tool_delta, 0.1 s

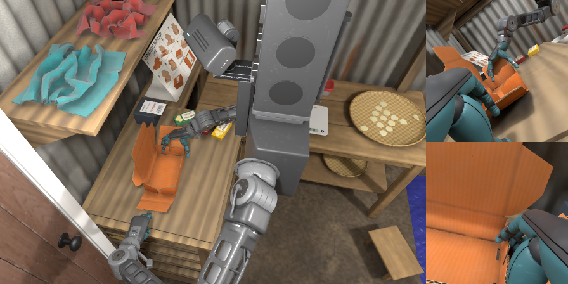R -197 1165 821, -23 91 -35, -95 -12 30, 96, tips 15 -18 119, 22 99 126, 2 104 125, -12 98 121. L -265 1142 463, 6 88 47, -13 47 -87, 22, tips 15 -21 124, 15 -73 125, 7 -44 75, -10 -41 66. Base. Camera 1216, -1 80 60, 100 2 0

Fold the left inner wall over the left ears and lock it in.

R499499503501500500500t500500499i498501500m502496501r499500500 L502496524508500500500t500500500i500500500m500500500r500500500
